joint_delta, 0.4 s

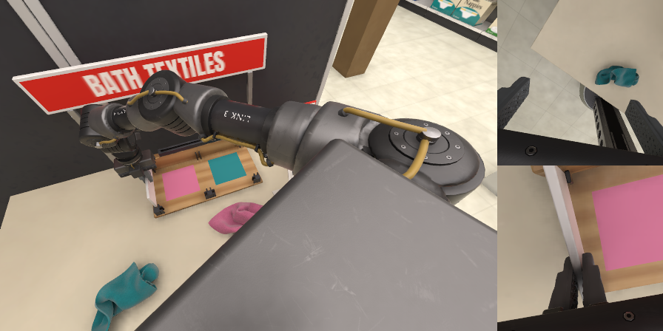R joints 82 -8 -123 39 -63 19 -13, 630 -70 94, 0 0 -100, -41 -91 0, 7. L joints 149 35 -141 93 -80 44 130, 495 394 526, 0 0 -100, 0 -100 0, 110. Torso joints 867. Base. Head -45 55. Camera 101 -50 732, 41 -41 -82, -71 -71 0

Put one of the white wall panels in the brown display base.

R485490486471510511492493 L499499500498500500500500 B500500500 E500500
